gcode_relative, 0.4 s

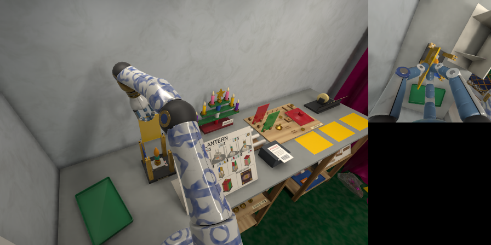R 682 -25 328, 6 -28 -96, -100 5 -7, 0, tips 0 -10 147, 5 3 146, -5 4 146. Base. Camera 24 128 855, 68 -35 -65, -45 -89 1

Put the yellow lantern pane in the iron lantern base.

G91 G1 X0.1 Y0.2 Z-9.8 A0.0 B0.0 C0.0 S1.2
